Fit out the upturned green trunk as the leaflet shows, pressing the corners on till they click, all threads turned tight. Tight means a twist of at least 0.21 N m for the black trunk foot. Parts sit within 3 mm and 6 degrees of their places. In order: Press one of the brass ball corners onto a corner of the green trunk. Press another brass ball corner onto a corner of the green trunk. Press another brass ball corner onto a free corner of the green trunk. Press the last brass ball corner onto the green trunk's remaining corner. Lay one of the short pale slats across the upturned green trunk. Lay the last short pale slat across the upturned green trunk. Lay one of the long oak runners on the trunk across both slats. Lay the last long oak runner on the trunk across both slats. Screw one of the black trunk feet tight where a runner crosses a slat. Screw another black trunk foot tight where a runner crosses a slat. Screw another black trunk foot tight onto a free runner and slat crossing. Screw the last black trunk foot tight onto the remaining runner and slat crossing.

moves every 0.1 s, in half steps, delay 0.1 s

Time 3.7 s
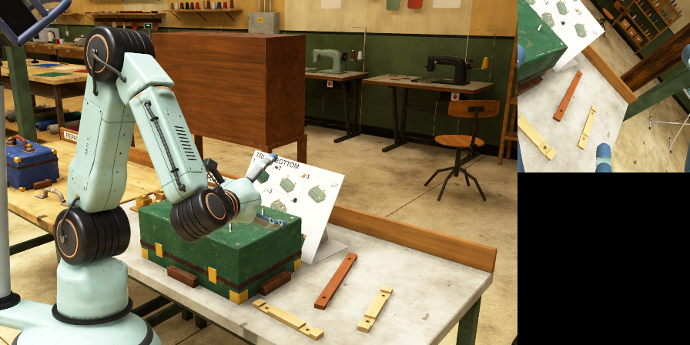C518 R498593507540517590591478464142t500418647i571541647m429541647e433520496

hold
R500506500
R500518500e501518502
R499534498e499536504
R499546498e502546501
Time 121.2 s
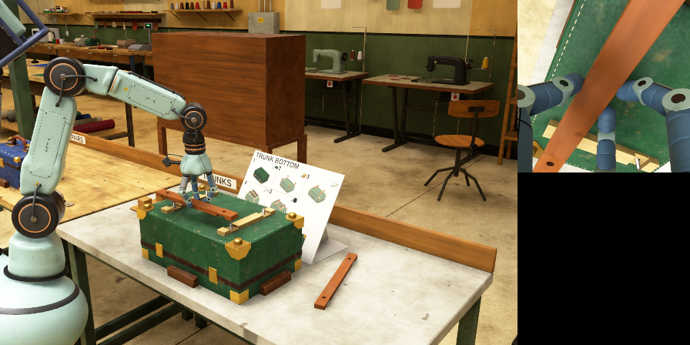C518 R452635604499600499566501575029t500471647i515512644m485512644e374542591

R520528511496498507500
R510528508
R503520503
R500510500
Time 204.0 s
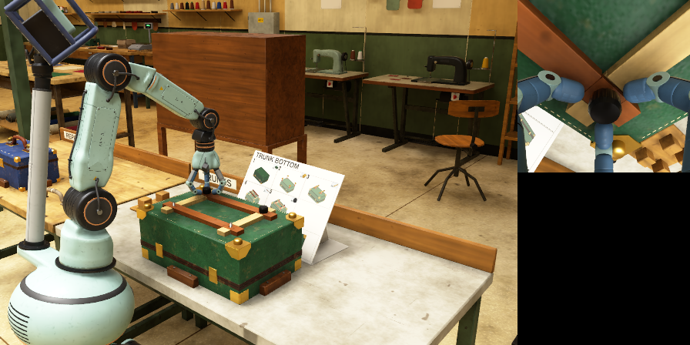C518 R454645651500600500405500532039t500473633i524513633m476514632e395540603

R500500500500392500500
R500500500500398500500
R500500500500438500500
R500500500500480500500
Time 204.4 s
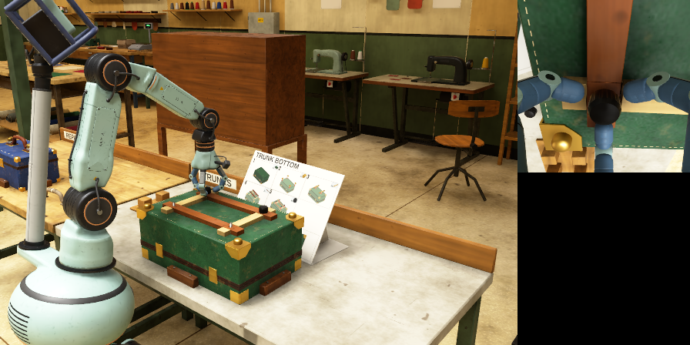C518 R454645651500600500410500455039t500473633i524513633m476514632e395540604

hold
R500500500500500500500
Rt500506500i495497500m505497500
Rt500502499i497499499m503498499
R500500500500502500500t500510495i486492492m513492493
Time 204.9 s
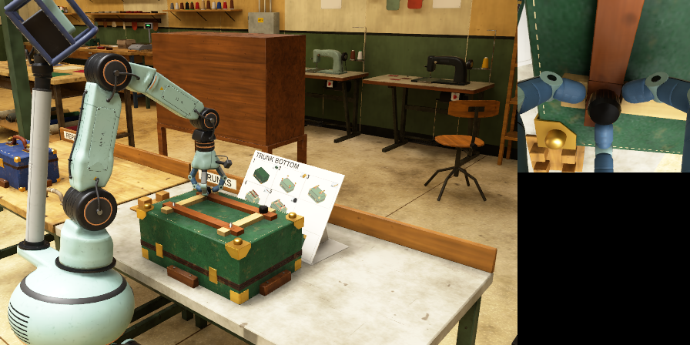C518 R454645651500600500411500454034t500475633i522512633m478513632e395540604

R500500500500506500500t500503500i496498500m504498500
R500500500500516500500i498499502m500500502
R500500500500552500500t500501500i496498499m504498499
R500502500500590500500t500511492i483491487m517490487
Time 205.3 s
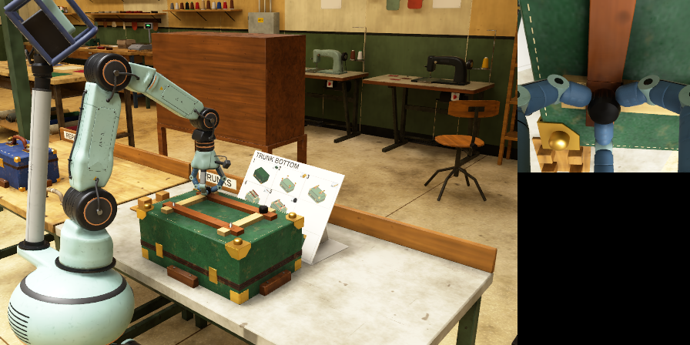C518 R453645651500600500404500472025t500480632i517510632m482511632e395540603

R500502500500606500500t500519485i474485474m526485475
R502500499500608500500t500520485i473485473m527484473
R502498501500610500500t500519486
R501498502498610501500
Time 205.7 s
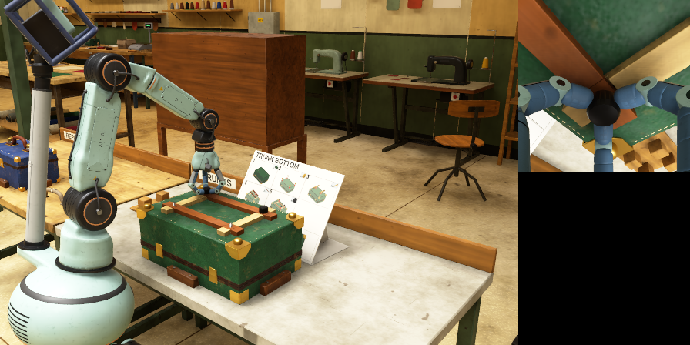C518 R453645650500600501414500551022t500481630i516509631m483510631e395540603

R502498501498610501500t500518487i475485475m527485475
R502498501499610498500t500517487i476485476m526486476
R502498501499608498500t500516488i476486478m525486478
R502500501500608500500i477486479m524487479
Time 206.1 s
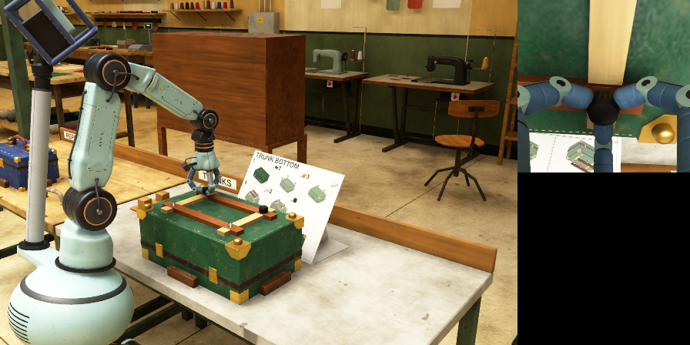C518 R453645651501600500470500595022t500481631i516509631m483509631e395540603

R502500499500610500500t500515489i478487480
R502500499500610500500m524488480
R502500499500610500500m523488480
R502500499500610500500t500514490i479487481
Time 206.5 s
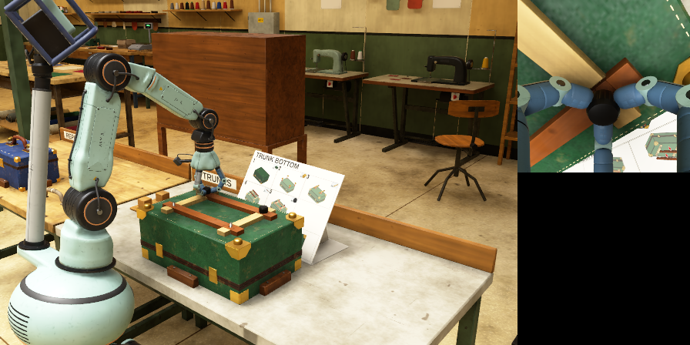C518 R453646651500600500559500581022t500481631i516509631m483509631e395540603

R502500499500610500500m523488481
R502500499500610500500
R501500498498610501500
R501500498498610501500
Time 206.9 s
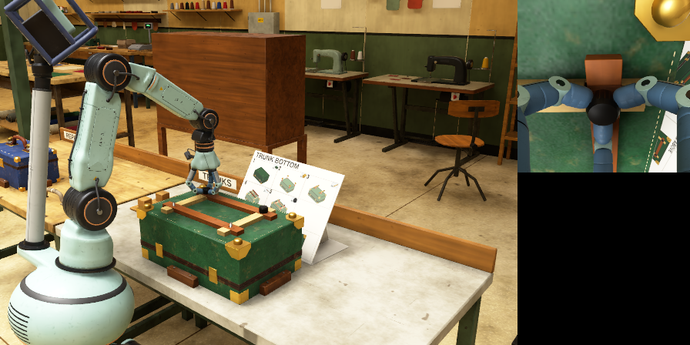C518 R453646651500600500598500520022t500481631i516509631m483509631e395540603

R501500498500608500500
R501500498500608500500
R499500498500610500500
R500500500498610499500
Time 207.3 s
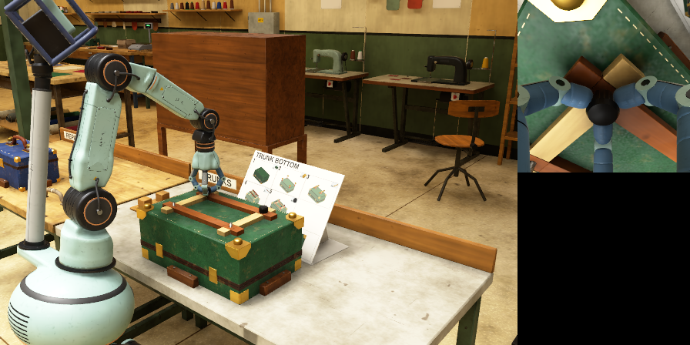C518 R454646651500600500574500432022t500481631i516509631m483509631e395541604

R500500500498608499500
R500500500500610500500
R500500500500610500500
R500500500500610500500t500515490m524489480
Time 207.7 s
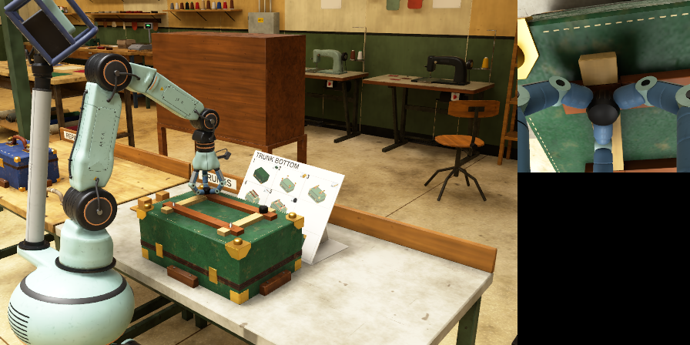C518 R454646651500600500510500401022t500481631i516509631m483509631e395541604

R500500500499610498500
R500500500499602498500
R500500500500564500500
hold
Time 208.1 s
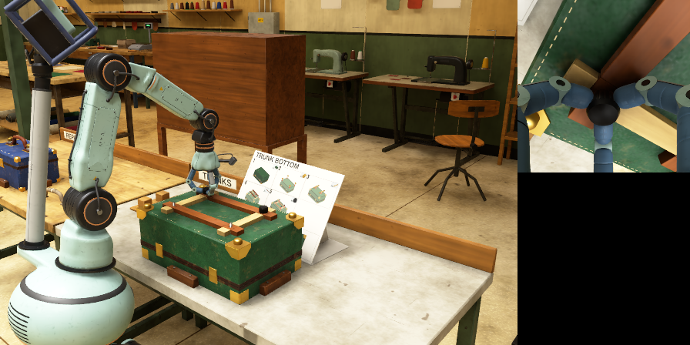C518 R453646650500600500438500421022t500481631i516509631m483509631e395540603

hold
hold
R501498502t500508495i488492491m514494491
R501498502500498500500t500501500i499500500m501500500
R501498502500494500500t500498500i502501500m498501500
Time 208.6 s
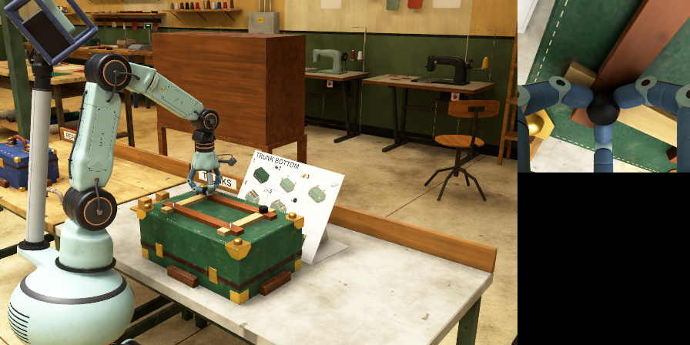C518 R453646650500600500436500424022t500481631i516509631m483509631e395540604

R501498502500484500500t500496500i503502500m496502500
R500498500500448500500t500493500i506503500m495503500
R500498500500410500500t500494501i506503501m495503501
R500500500500394500500m497502501
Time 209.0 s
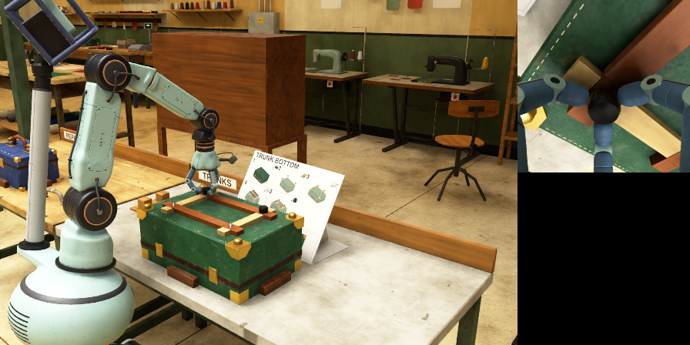C518 R454645651500600500470500405034t500474631i521512632m478512632e395540603

R500502500500392500500
R500500500501390502500t500499501
R500500500501392502500
R500500500500390500500
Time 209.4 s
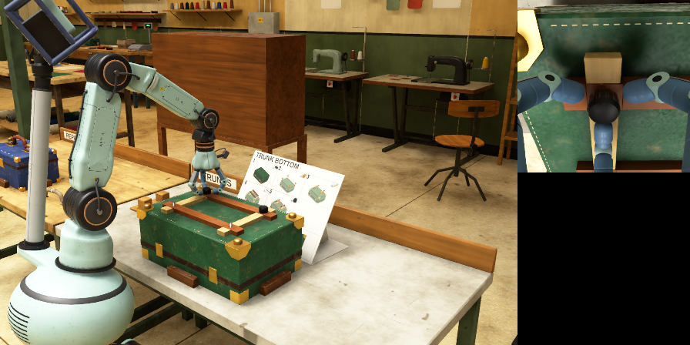C518 R453645651500600500540500409038t500473632i524513632m477513632e395540604

R500500500500390500500
R500500500501392502500
R500500500501390502500
R500500500502390499500
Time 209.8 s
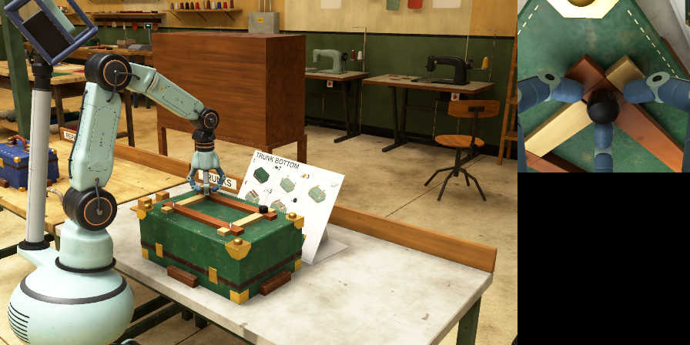C518 R453645651500600500598500479038t500472633i524514632m477513632e395541604

R500500500502390499500
R500500500500392500500
R500500500500392500500
R500500500501392502500
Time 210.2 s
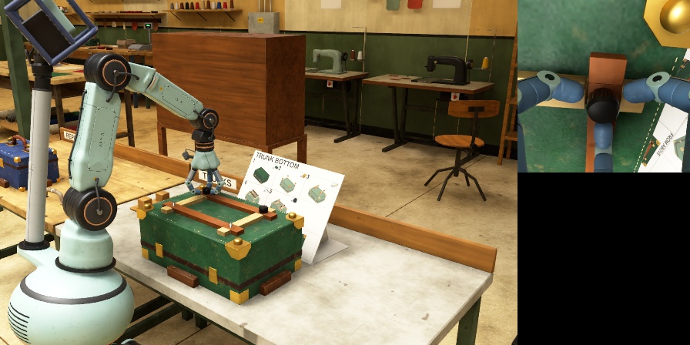C518 R454645651501600500587499549038t500472633i524514632m477513632e395540603

R499500498501390502500
R500500500500390500500
R500500500500390500500
R500500500500392500500
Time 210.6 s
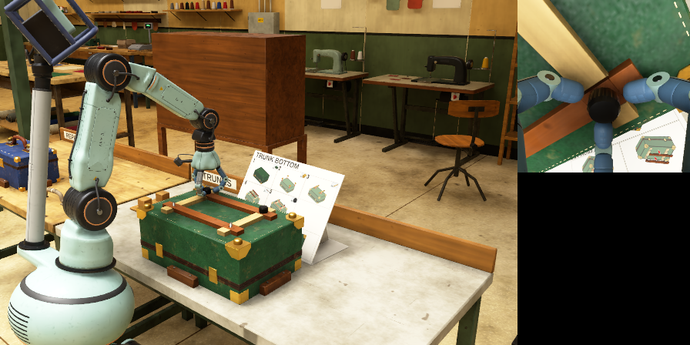C518 R453645651500600500511500599038t500472633i524514632m477513632e395540603

R500500500500392500500
R500500500500392500500
R500500500500390500500
R500500500500390500500
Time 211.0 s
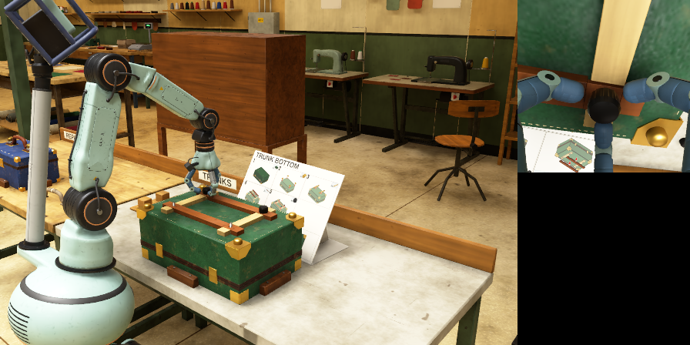C518 R453645651500600500434500575038t500472633i524514632m477513632e395540603

R500500500500390500500
R500500500501390502500
R500500500501392502500
R500500500502390499500
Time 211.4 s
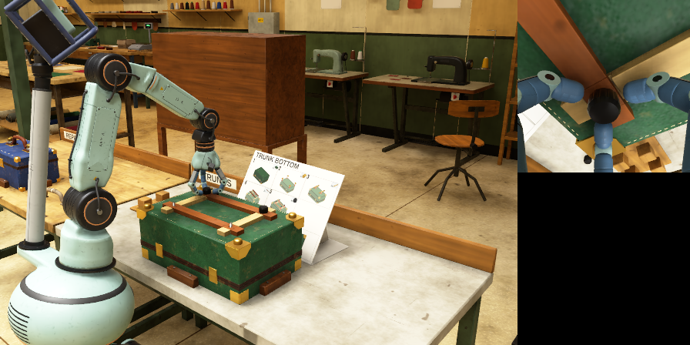C518 R453645651499600500400499501038t500472633i524514632m477513632e395541604

R500500500502400499500
R500500500500438500500
R500500500500478500500
hold
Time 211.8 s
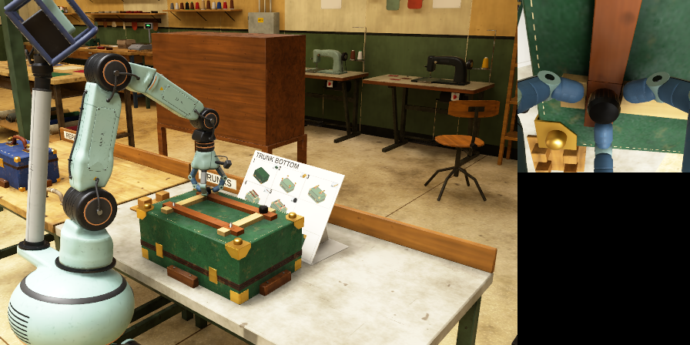C518 R453645651500600500411500454038t500472633i524514632m477513632e395540604

hold
R500500500500502500500t500506500i495497500m505498500
Ri491495500m509495500
R500500500500506500500i494497500m504498500
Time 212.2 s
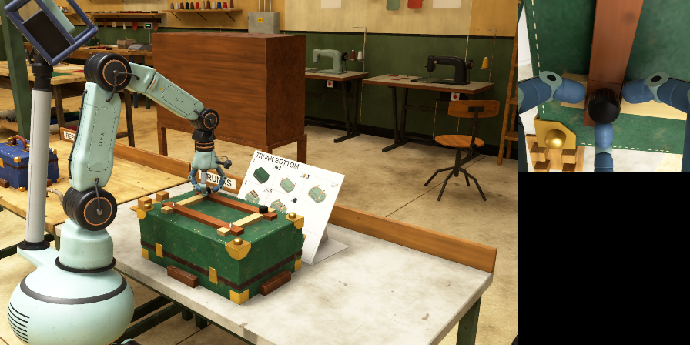C518 R453645651500600500411500454033t500475633i522512633m479512632e395540603

R500500500500516500500t500503500i496498500m504498500
R500500500500552500500t500503500i500501500m499500500
R500500500500590500500t500503500i500501500
R500500500500606500500t500499499i499499499m501499499
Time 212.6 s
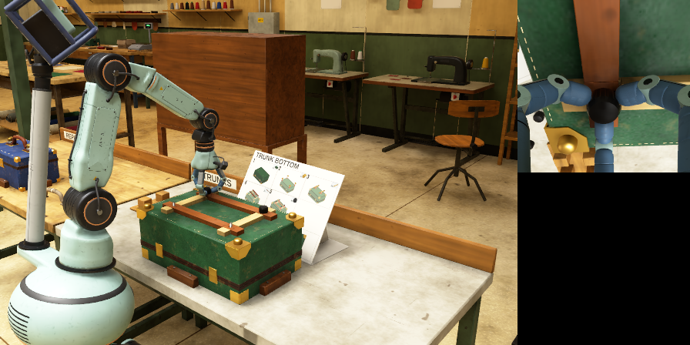C518 R453645651500600500402500481025t500479633i518510633m482511633e395540603

R500500500498610501500t500508494i486492490m514492491
R500500500498608501500t500517488i475486479m524486480
R502500501499608498500t500522483i471484471m529483471
R502500499499610498500t500521485i472485474m527484474
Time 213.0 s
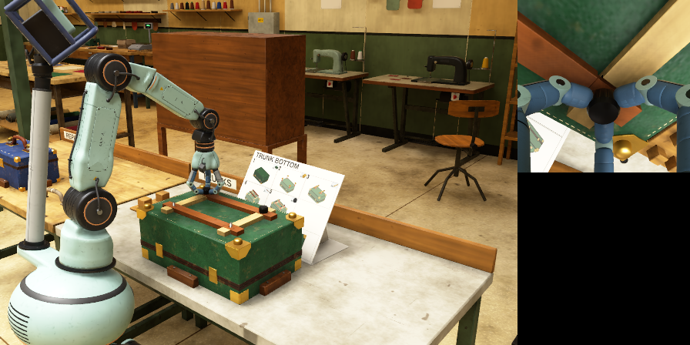C518 R453645651500600500426500568021t500481631i516509631m484510632e395540603

R502500501500610500500t500519486i473485475m527484475
R502500501500610500500t500518487i475485477m526485477
R502500501500610500500t500517488i476486479m524486479
R502500499500610500500t500516489i477487481m523487480
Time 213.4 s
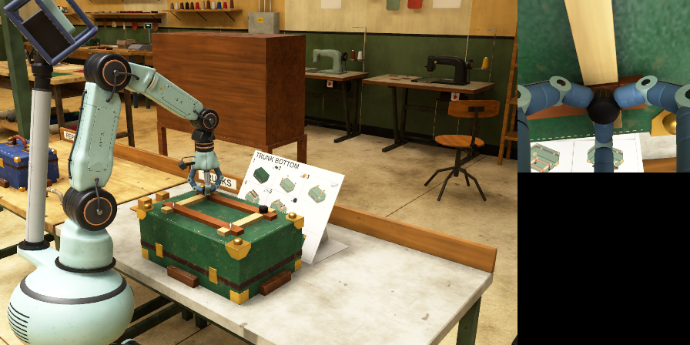C518 R453645651500600500491500600021t500481632i516509632m484510632e395540603

R502500499500610500500t500515490i479488483m522487482
R502500499500608500500t500514491m521488483
R502500499500610500500i480489485m520488484
R502500499500610500500t500513491
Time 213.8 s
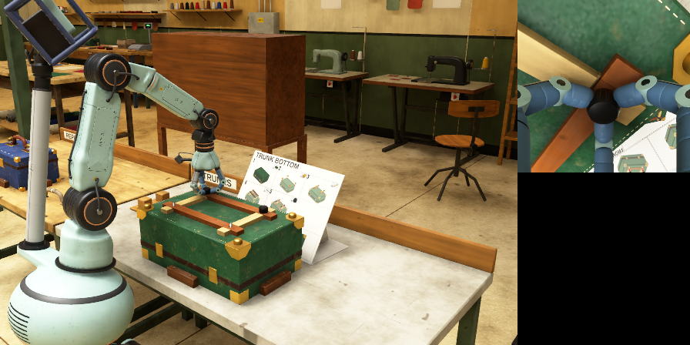C518 R453645651500600500575500566021t500481632i516509632m484510632e395540603

R502500499500610500500m519488484
R502500499498608501500i481490485
R500500500498610501500
R500500500499610498500
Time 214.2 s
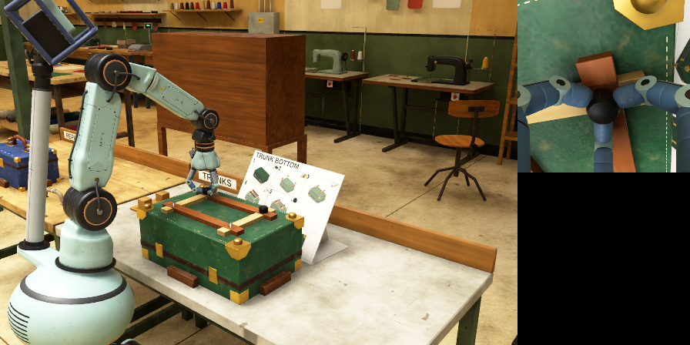C518 R453645651500600500600500499021t500481632i516509632m483509632e395541604

R500500500499610498500
R500500500500610500500
R500500500500610500500
R500500500500608500500
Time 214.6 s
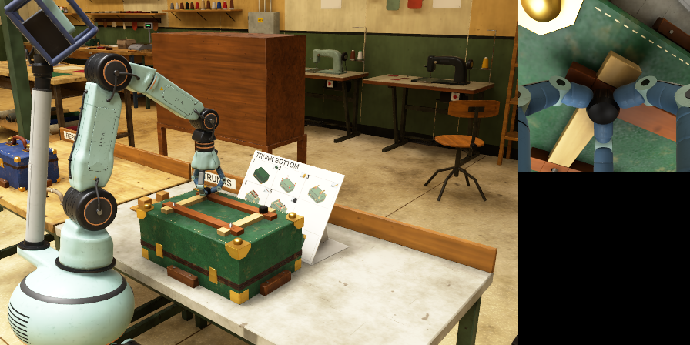C518 R454646651500600500558500418021t500481632i516509632m483509632e395540604

R500500500500608500500
R500500500498610501500
R500500500498610501500
R500500500499610498500
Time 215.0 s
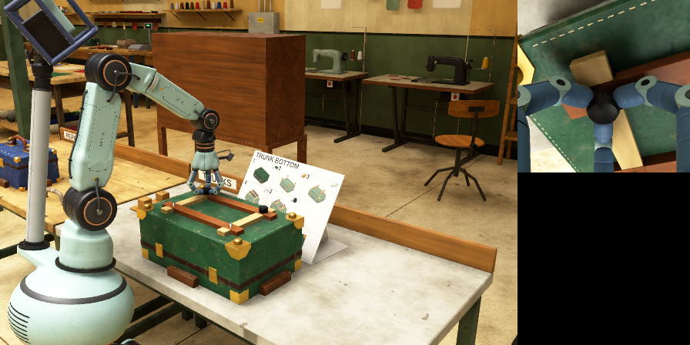C518 R453646651499600500479500402021t500481631i516509632m483509632e395541604

R500500500499604498500i481489485m520488483
R501500502500562500500
hold
R501500502500504500500
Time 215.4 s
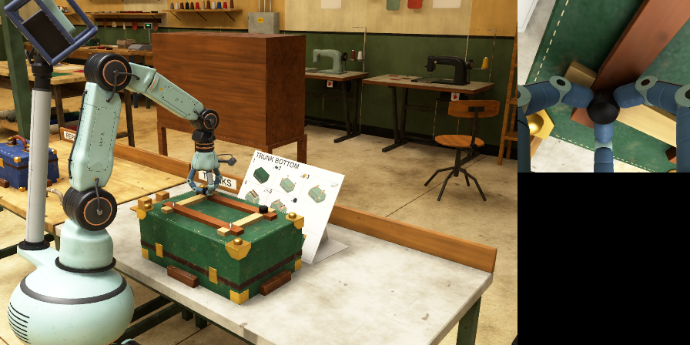C518 R453646650500600500435500424021t500481631i516509632m483509632e395540604

hold
hold
R501500502500496500500t500510494i485491490m516490488
Rt500504498i494497497m506496497
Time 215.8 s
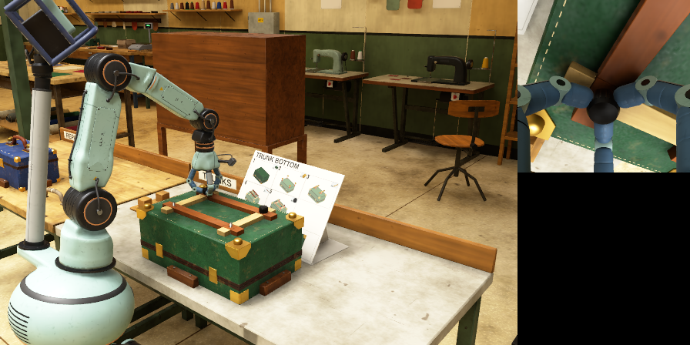C518 R453646650500600500435500424021t500481631i516509632m483509632e395540604

R501498502500494500500t500499500i501500500m499500500
R501498502500484500500t500497500i503501500m497502500
R500498500500448500500t500495500i504502500m496502500
R500500500500410500500t500492501i507504500m494504500
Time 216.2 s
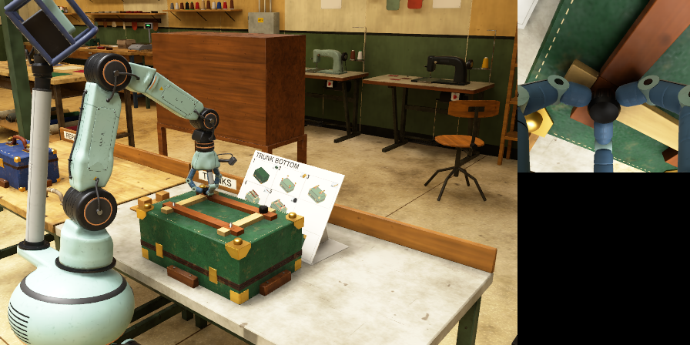C518 R453645651500600500443500418026t500479632i518510632m481510632e395540603

R500500500501392502500t500495501
R500500500501390502500i503502500m497502500
R500500500500390500500
R500500500500392500500
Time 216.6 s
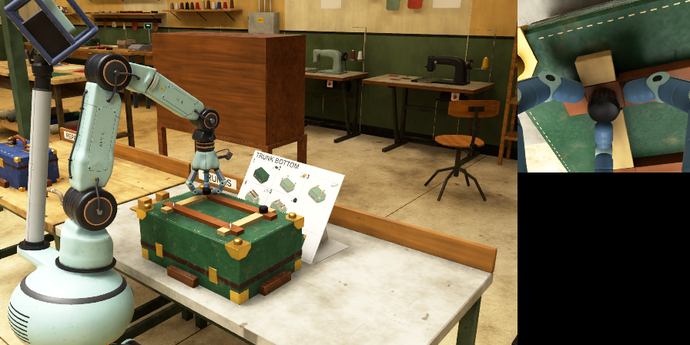C518 R453645651500600500520500402038t500473633i524514632m476514633e395541604

R500500500500390500500
R502500499500390500500
R500500500501390502500
R500500500501392502500
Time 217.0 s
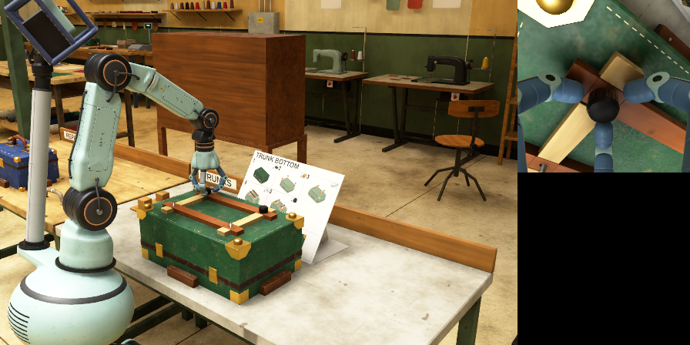C518 R453645651500600499591500459038t500473633i524514632m476514632e395540604

R500500500502392501500
R500500500502392499500
R500500500500392500500
R500500500500390500500
